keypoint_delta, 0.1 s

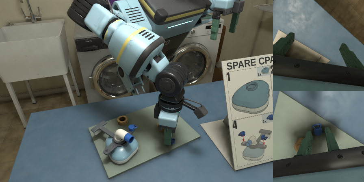R 82 464 435, 0 100 0, -31 0 -95, 31. L 316 239 733, 0 100 0, 79 0 61, 110. Camera 495, -2 55 83, 100 4 0

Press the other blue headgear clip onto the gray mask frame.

R500507500500500500500500500 L500500500
